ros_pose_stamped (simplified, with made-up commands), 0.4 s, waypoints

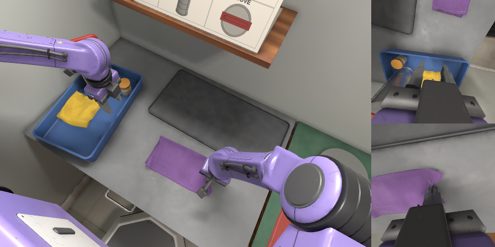R 434 -82 13, -1 7 -100, 10 -99 -7, 3. L 418 305 186, 0 0 -100, -99 -13 0, 44. Base. Camera 219 -79 798, 40 22 -89, 55 -84 4
right_pose: {position: {x: 0.4343, y: -0.0822, z: 0.0132}, orientation: {x: -0.998, y: -0.048, z: 0.002, w: 0.034}}
right_gripper: {position: 0.0030}
left_pose: {position: {x: 0.4184, y: 0.3055, z: 0.1864}, orientation: {x: 0.752, y: -0.660, z: -0.001, w: 0.002}}
left_gripper: {position: 0.0439}
base: {forward: 0.0000, left: 0.0000, turn_left: 0.000}

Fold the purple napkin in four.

right_pose: {position: {x: 0.4337, y: -0.0802, z: 0.0101}, orientation: {x: -0.998, y: -0.048, z: 0.002, w: 0.034}}
right_gripper: {position: 0.0005}
left_pose: {position: {x: 0.4189, y: 0.3055, z: 0.1862}, orientation: {x: 0.751, y: -0.660, z: -0.001, w: 0.002}}
